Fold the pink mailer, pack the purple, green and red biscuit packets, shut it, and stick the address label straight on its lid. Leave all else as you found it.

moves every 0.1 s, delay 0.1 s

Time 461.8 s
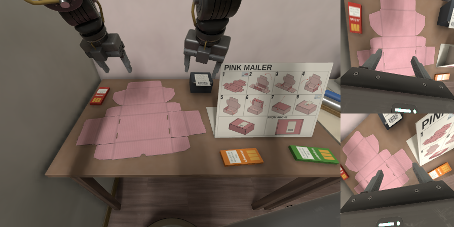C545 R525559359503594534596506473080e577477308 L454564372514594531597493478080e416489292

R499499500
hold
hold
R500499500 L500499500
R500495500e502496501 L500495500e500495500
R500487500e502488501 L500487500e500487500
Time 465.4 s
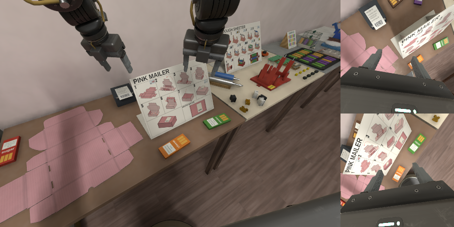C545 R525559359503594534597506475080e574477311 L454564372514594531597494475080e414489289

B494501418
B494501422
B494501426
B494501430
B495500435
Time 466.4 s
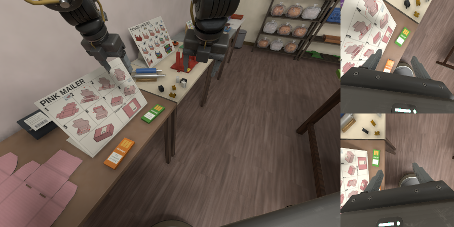C545 R525559359503594534597506475080e577477308 L454564372514594532597494475080e416489292

L498500499 B499500482
R498500500 B500500491
B503500498
R498500500 L498500500 B512500500
B523500500
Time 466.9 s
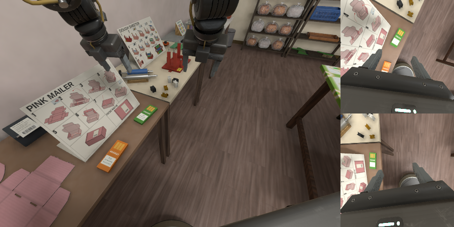C545 R525558360503594535597506475080e577477309 L454563372514594532597494475080e416489292

B534500500
B544500499
B553500499
B559500499
B564500499
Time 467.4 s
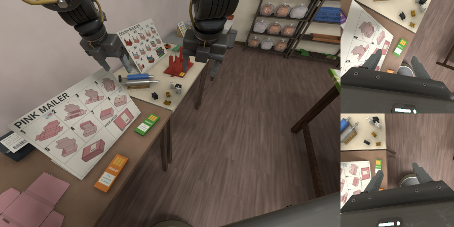C545 R525558359503594535597506475080e577477306 L454563372514594532597494475080e416489289

B567500499
L500501501 B568500499
B567500499
B564500499
B559500500
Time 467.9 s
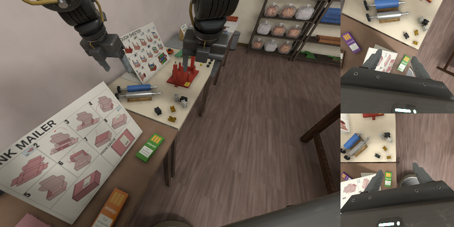C546 R525559359503594534597506475080e577477308 L454564372514594531597494475080e415489291

B552500500
B545500500
B535500500
B524500500
B513500500
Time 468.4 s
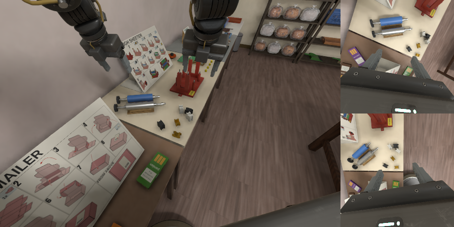C546 R525559359504594534597506475080e577477306 L454564371514594531597494475080e416489289

B504500501
B500500506
B499500514
B500500523
R497501502 B500500530
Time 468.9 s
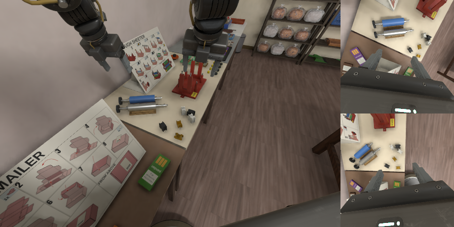C545 R525558359503594535597506475080e576477309 L454563372514594532597494475080e415489292

L497501501 B501500536
B501500543
B501500548
B500500554
B501500560
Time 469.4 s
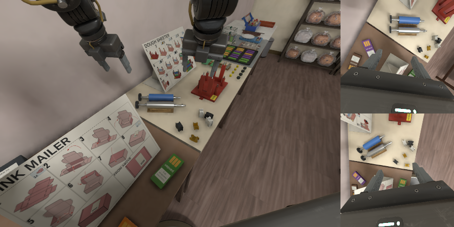C545 R525559360503594534597506475080e576477309 L453564372514594532597494475080e415489292

R499500500500499500500 L499500499 B501500565
B501500570
B501500573
R499499499 B501500578
L499499499 B501500581
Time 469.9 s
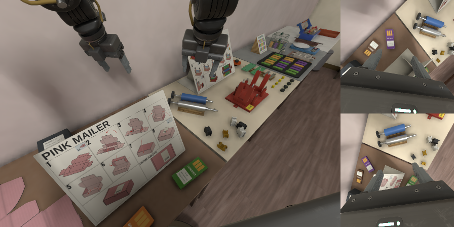C545 R524559360503594534597506476080e579477306 L453564371514594532597494475080e417489294

B501500582
B501500583
B501500585
B501500587
B501500587
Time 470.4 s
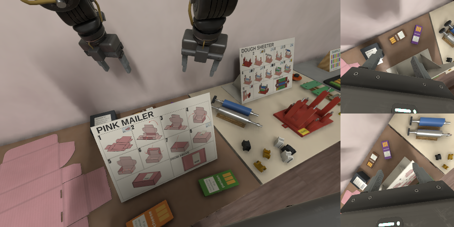C545 R524559360503594534597506476080e579477306 L453564371514594532597494475080e417489294

L499500499500499500500 B501500585
B501500584
B501500581
B501500579
L501499500 B501500575
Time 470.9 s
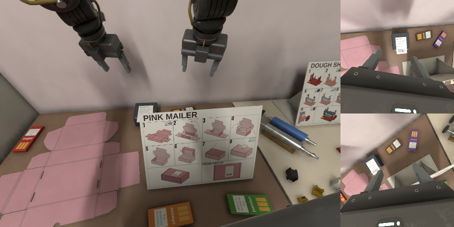C545 R524559360503594534597506476080e576477309 L453564371514594532597494476080e415489291

B501500571
B501500567
L501500499 B501500561
B501500557
B501500551
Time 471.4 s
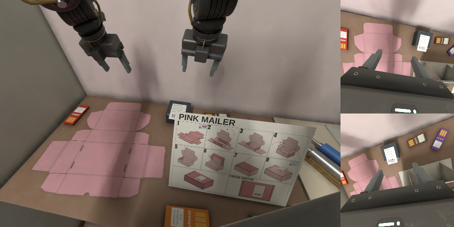C545 R524559360503594534597506476080e578477307 L453564371514594532597494476080e417489293

R501500499 B501500545
L501500500 B501500538
R502499500 B500500531
B500500524
L501499500500501500500 B500500517
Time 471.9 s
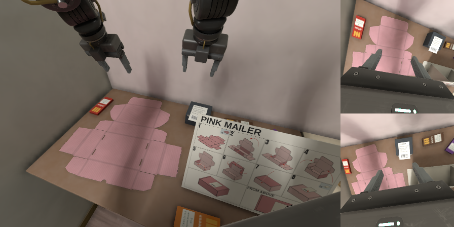C545 R525558360503594534597506476080e577477308 L454564371514594532597494476080e416489292

R502500499 L502499500 B500500510
R501501500500501500500
hold
L501500500
hold
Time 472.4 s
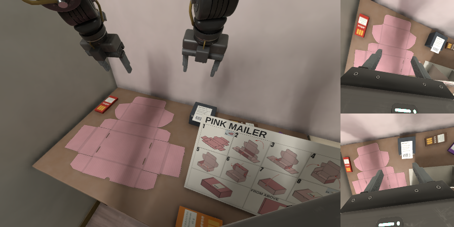C545 R525559360503594534597506475080e576477309 L454563372514594531597494475080e415489292

hold
R492519508 L492517510e494514510
R484539517501500500500 L485536520501500500500e488530520
R476557525 L477554530502500499500e485542526
R472563529e469541540 L474560535502500499500e486548526
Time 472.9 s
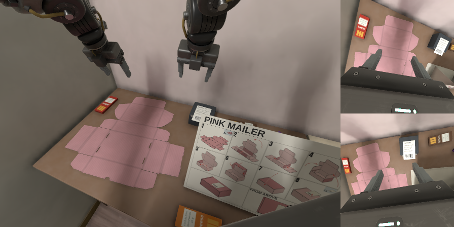C545 R519571365503594535597506475080e569484318 L449575378515593533597494475080e412499298

R472566529501500500500e468549543 L472561535502500499500e489553526
R473566527502500500500 L474560533502500500500e492557525
R474565526 L475559533503500500500
R472565527e466557528 L475560533503499500500
R473561526502500500500e471559524 L475557532503499500500e509556517
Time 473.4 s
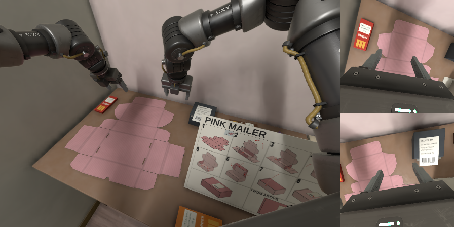C545 R506604379504593536597506474080e553509335 L436606395515592535597494475080e410526310

R476557524e472554517 L477552530e515558515
R481547520e476545511 L482544524502500500500e520554512
R485535515e484540508 L486532519502500500500
R492519508 L492517511
R497507503 L498506504
